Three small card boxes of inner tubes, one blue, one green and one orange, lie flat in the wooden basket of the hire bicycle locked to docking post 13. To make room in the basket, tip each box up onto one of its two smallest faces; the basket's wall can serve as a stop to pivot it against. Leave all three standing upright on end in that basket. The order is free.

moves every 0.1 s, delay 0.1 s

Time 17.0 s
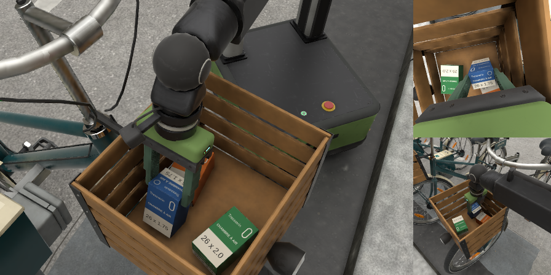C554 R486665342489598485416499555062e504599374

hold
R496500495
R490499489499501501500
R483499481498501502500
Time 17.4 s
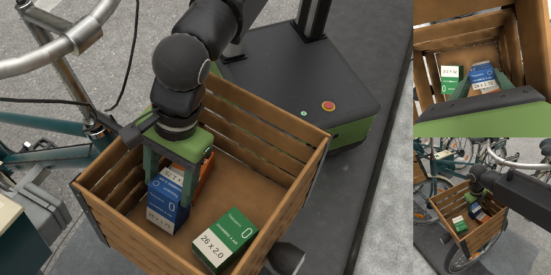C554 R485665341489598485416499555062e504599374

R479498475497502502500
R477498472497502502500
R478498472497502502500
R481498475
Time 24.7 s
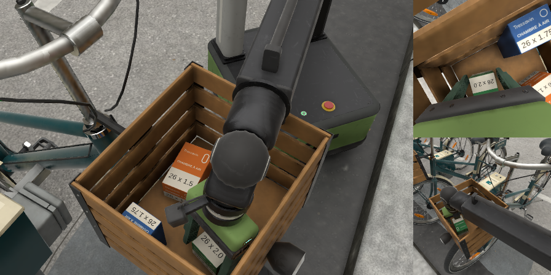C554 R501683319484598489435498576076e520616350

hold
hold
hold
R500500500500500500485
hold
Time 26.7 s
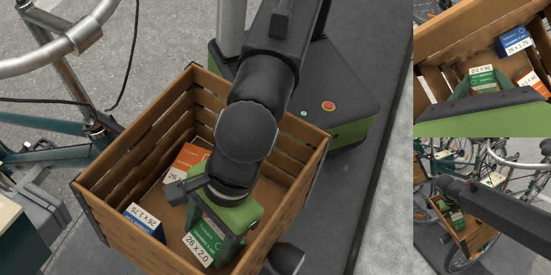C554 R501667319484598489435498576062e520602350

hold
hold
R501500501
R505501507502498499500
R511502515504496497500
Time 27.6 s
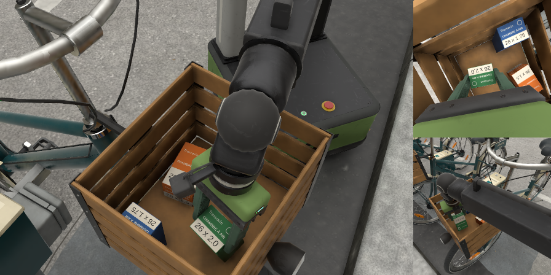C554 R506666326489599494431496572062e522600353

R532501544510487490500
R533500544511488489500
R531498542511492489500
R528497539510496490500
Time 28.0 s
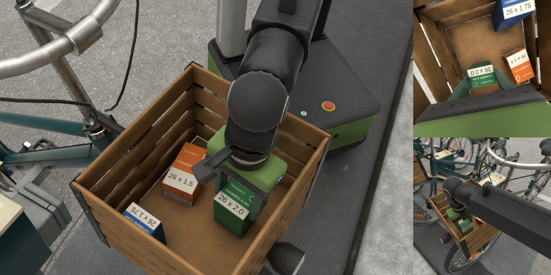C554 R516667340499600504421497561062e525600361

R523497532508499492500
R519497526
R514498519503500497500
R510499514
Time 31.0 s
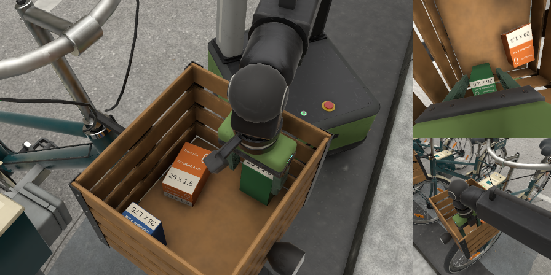C554 R522667350510598515418499557076e525601364

R447499479502488499508
R440499495502485498500
R441499509502484498500
R449499519502486499500
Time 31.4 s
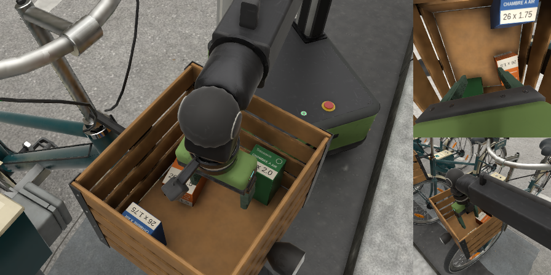C554 R505667344509598519411499546084e511601354

R461499521502489499500
R471499519502492500500
R479499515501495500500
hold
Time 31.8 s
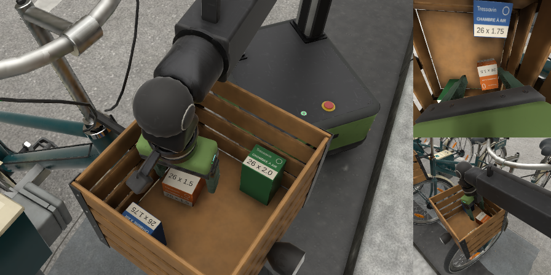C554 R492667350508597522406500534084e499601357

R494500504500499500500
hold
hold
hold
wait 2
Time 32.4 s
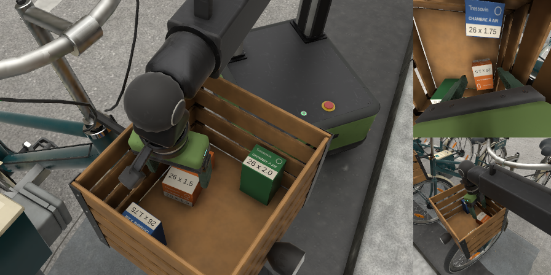C554 R490667351507597522406500533084e496601359

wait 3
R501500500
hold
R502500499
R501500499
hold
hold
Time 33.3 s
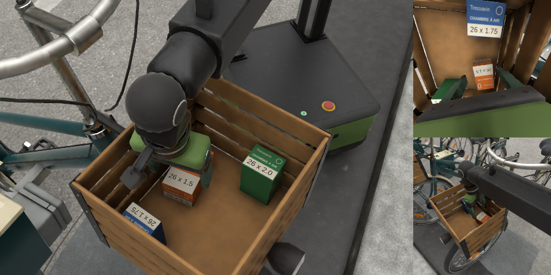C554 R490667351507597522406500533084e497601359

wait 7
R500505500e499505500
R500513500e499513500
R500523500e500521501
R500531500e500527502
R500535500500499500500e501529503
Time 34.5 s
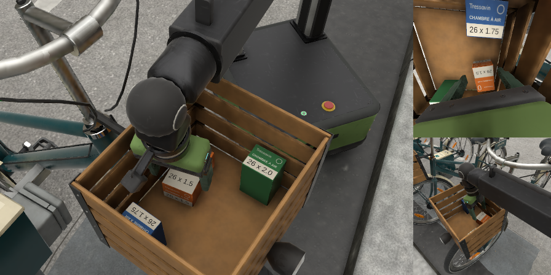C554 R490670351507597522406500533084e497605359

R500535500e500530502
R500531500e499530499
R500523500e499523498
hold
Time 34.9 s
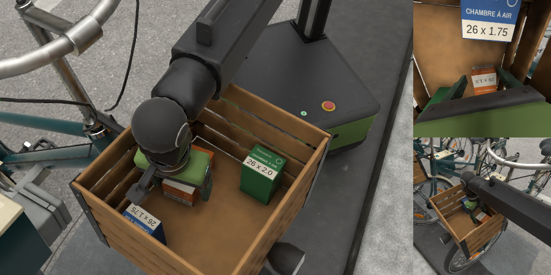C554 R490680351507598521405500532084e497615360

hold
hold
hold
R500500500500500500477
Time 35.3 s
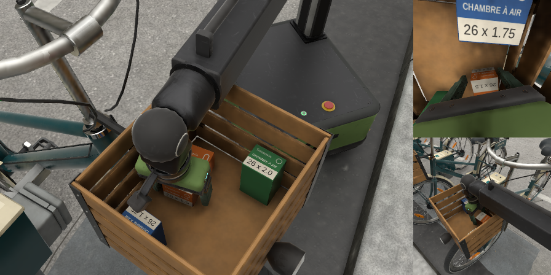C554 R490683351507597522405500532084e497618359

hold
hold
hold
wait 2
R500500500500500500506
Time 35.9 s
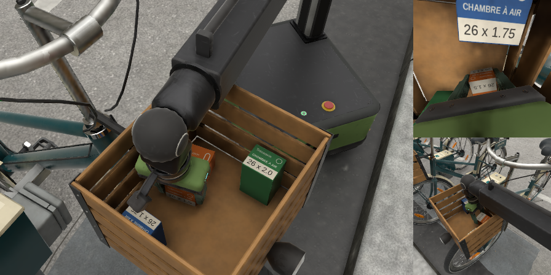C554 R490683351507597522405500532063e497618359

hold
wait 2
R500500500500502500500
R500500500500505500500
R500500500500505500492
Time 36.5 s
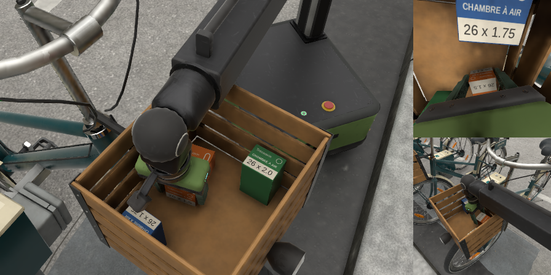C554 R490683351507597522405500532069e497618359

R500500500500504500500
hold
hold
hold
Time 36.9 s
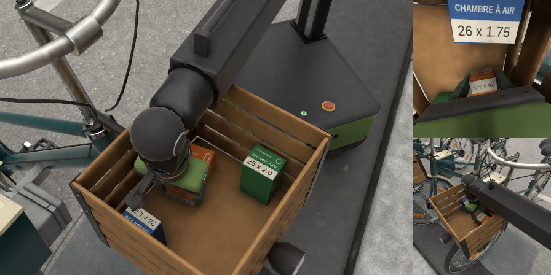C554 R490683351508597521407500537063e496618359

hold
R501498500
R501491500e500492500
R500482500e500482499
R500473500e498475498
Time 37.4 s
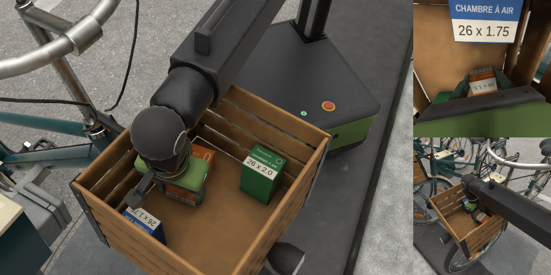C554 R490682351508597521407500537062e496617359

R500466500e498471496
R500463499e497470495
R500464500e498470496
R500467500e499470499
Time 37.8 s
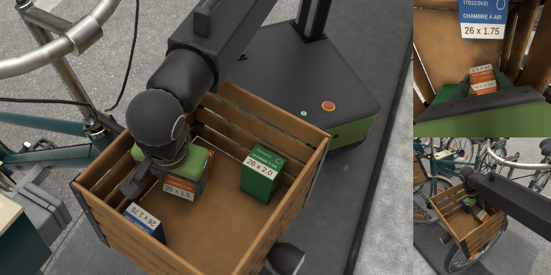C554 R490672351509597522407500537062e496609359

R500473500499500500500e500474502
hold
hold
R500499500
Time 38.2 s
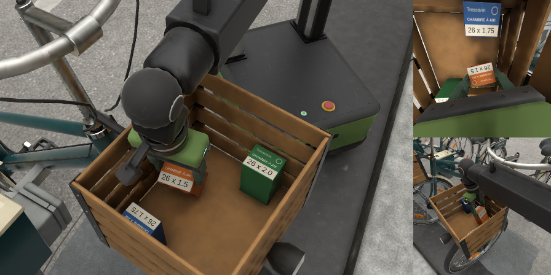C554 R490665351509597521407500537062e496600359

R500500500
hold
hold
R506499506500503501500
R513499512500507501500
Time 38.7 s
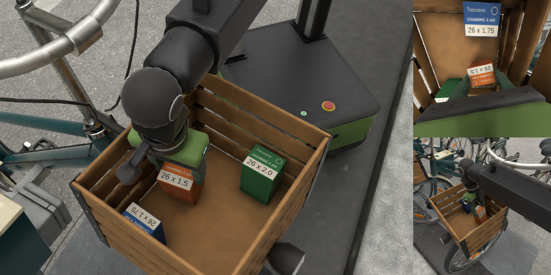C554 R490665351509597521407500537062e496599359

R522500521500512502500
R528500526500516502500
R530501530500516502500
R529500531499513501500
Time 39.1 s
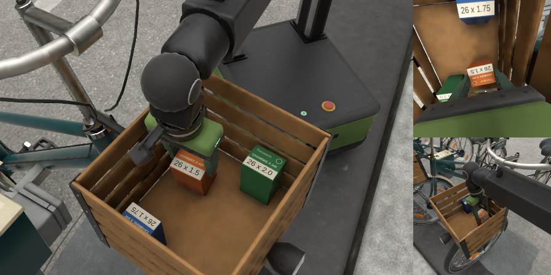C554 R497665358509598520413498549062e501599366

R525500528499508500500
R520500524
R515499519
R511499514
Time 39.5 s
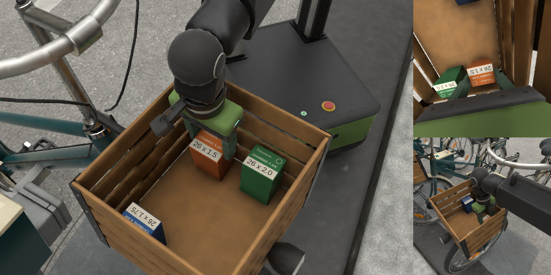C554 R505665367510598518418498557062e508599377

R507499509
hold
hold
R500500500
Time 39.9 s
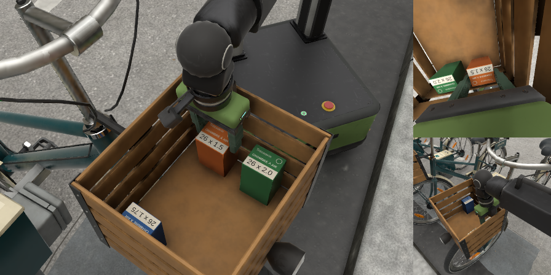C554 R507665370511598518418498557062e511599380

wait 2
R500501500
R500504500e499505500
R500507500e499508501
R500507500e499507501
hold
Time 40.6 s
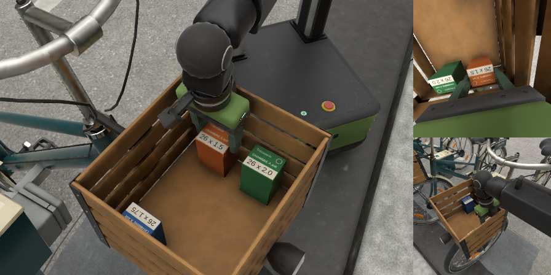C554 R507666370511598518418499557062e511600380

hold
hold
R500500499500500500500
hold
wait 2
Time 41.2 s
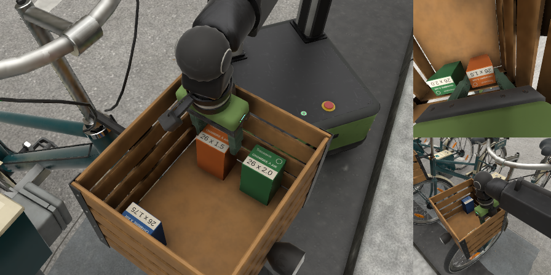C554 R507667370511598518418499557063e511601380

hold
R500499500
hold
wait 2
R500501500500500500514
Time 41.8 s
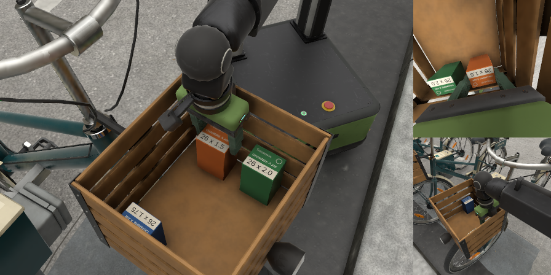C554 R507667370511598518418499557063e511601380

hold
hold
R500500500
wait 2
R500498500
R500494500e500494500
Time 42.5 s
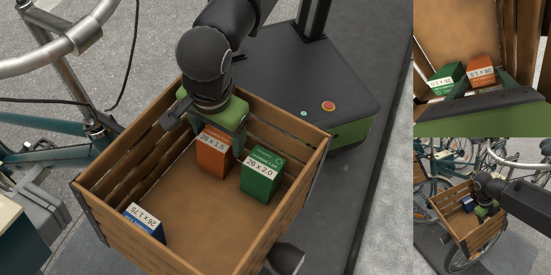C554 R507667370511598518418499557077e511601380

R500487500e500488500
R500480500e500480500
R500472500e499475498
R500465500e498472496
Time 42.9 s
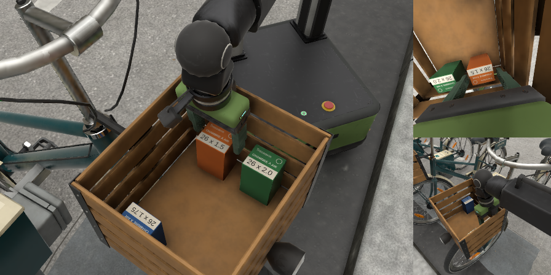C554 R507664370511598518418499557077e511598380

R500464500e498470497
R500463500e498470497
R500465500e499470499
R500464500e499470499
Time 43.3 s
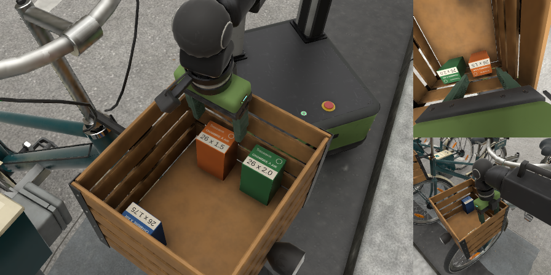C554 R507654370512597519418499557077e510588380

R500464500e499470499
R500464500e499470499
R500465500e500470499
R500464500e499470499
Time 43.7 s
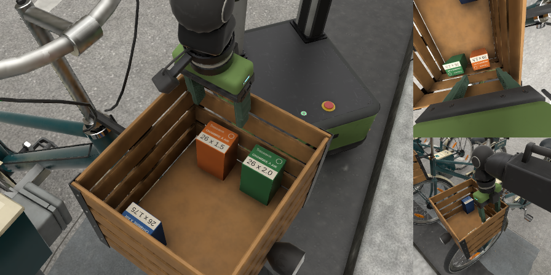C554 R507644370512597519418499557077e510578380

R500465500e500470499
R500467499e500470500
R500472500e502471502
R500480500e501479502
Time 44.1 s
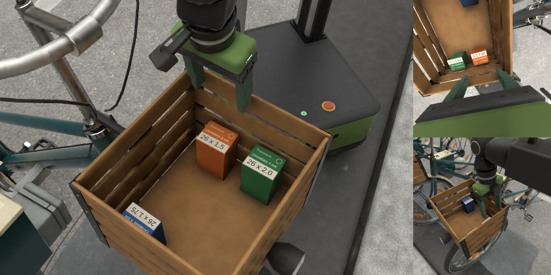C554 R507634370512598519418499557077e510568380

R500489500
hold
hold
hold
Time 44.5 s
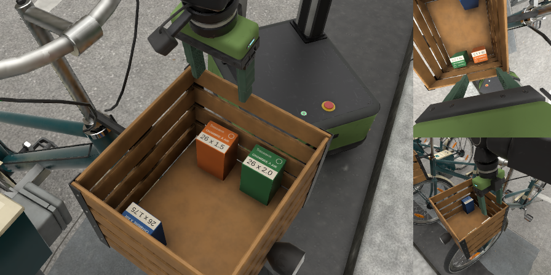C554 R507629370511598518418499557077e511563380

hold
hold
hold
hold
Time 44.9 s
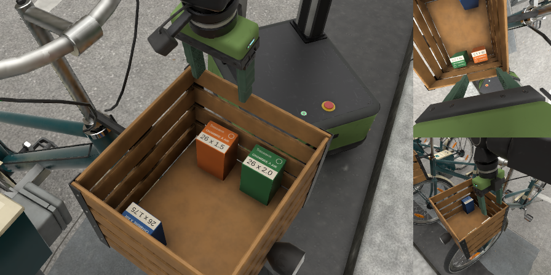C554 R507629370511598518418499557077e511563380

hold
hold
hold
hold
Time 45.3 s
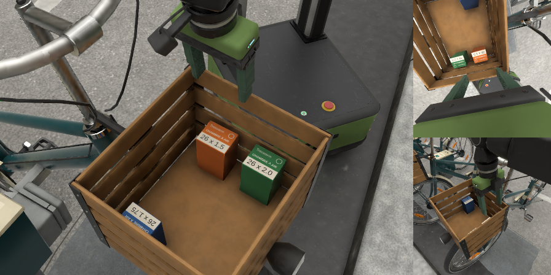C554 R507629370511598518418499557077e511563380

done
